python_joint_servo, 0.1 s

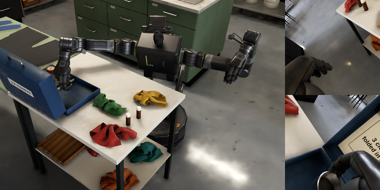R joints 128 63 -75 82 85 -79 11, 650 -399 108, 6 1 -100, 99 14 6, 51, tips 15 13 125, 24 80 126, 6 80 125, -10 42 56, -22 42 51. L joints 124 79 -39 91 102 -115 -5, 419 468 204, 0 0 -100, -90 43 0, 96, tips 15 12 123, 21 -106 124, 4 -106 125, -13 -107 122, -28 -104 102. Torso joints 61. Base. Camera 1781 335 1044, -77 -20 -61, -28 96 3
right.servo_j([2.227, 1.094, -1.312, 1.426, 1.480, -1.378, 0.195])
right.gripper.move(0.051)
right.move_thumb(0.015, 0.013, 0.125)
right.move_index(0.024, 0.080, 0.126)
right.move_middle(0.006, 0.080, 0.125)
right.move_ring(-0.010, 0.042, 0.056)
right.move_little(-0.022, 0.042, 0.051)
left.servo_j([2.160, 1.386, -0.680, 1.580, 1.775, -2.010, -0.095])
left.gripper.move(0.096)
left.move_thumb(0.015, 0.012, 0.123)
left.move_index(0.021, -0.106, 0.124)
left.move_middle(0.004, -0.106, 0.125)
left.move_ring(-0.013, -0.107, 0.122)
left.move_little(-0.028, -0.104, 0.102)
torso.move(0.061)
base.move(0.000, 0.000, 0.000)

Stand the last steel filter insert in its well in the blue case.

right.servo_j([2.213, 1.193, -1.270, 1.398, 1.543, -1.401, 0.036])
right.gripper.move(0.037)
right.move_thumb(0.015, 0.025, 0.123)
right.move_index(0.023, 0.074, 0.125)
right.move_middle(0.006, 0.075, 0.124)
right.move_ring(-0.010, 0.042, 0.057)
right.move_little(-0.021, 0.041, 0.052)
